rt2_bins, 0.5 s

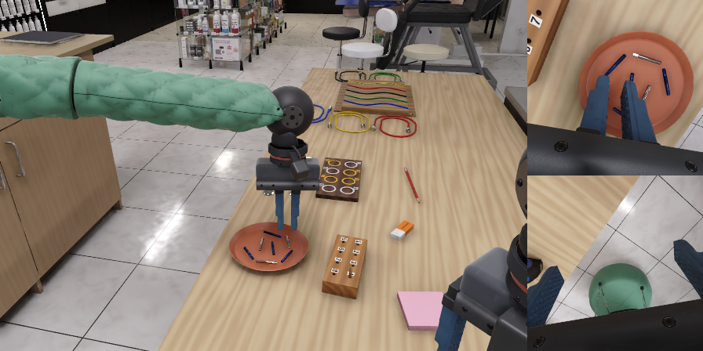R 820 -144 208, 0 0 -100, 0 -100 0, 110. L 950 314 80, -9 -12 -99, -79 62 0, 14. Camera 530 -210 547, 50 72 -48, 81 -58 -2

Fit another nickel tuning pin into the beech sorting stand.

0 128 128 128 128 128 128 0 111 163 111 187 84 108 223
